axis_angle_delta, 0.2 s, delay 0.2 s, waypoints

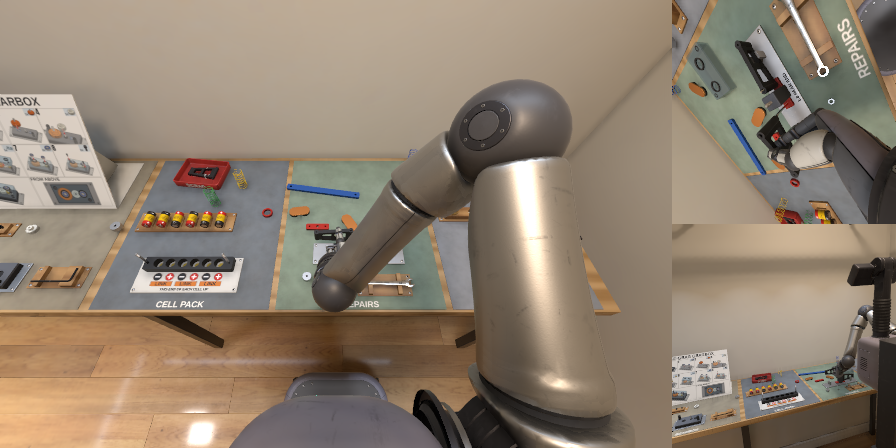R 437 -7 111, 99 7 -8, -8 -10 -99, 0, tips 13 31 105, 14 45 106, 5 38 53, -9 36 46. Base. Head 0 56. Camera 122 -1 619, 56 0 -83, 0 -100 0

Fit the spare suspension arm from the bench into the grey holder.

position: 0.0 -0.2 -0.7; gripper: 0.1; thumb: 0.2 1.1 -0.4; index: 0.1 -1.0 -0.3; middle: 0.0 -0.1 0.0; ring: 0.0 -0.1 0.0
base: 0.0 0.0 0.0
head: -0.1 -0.1
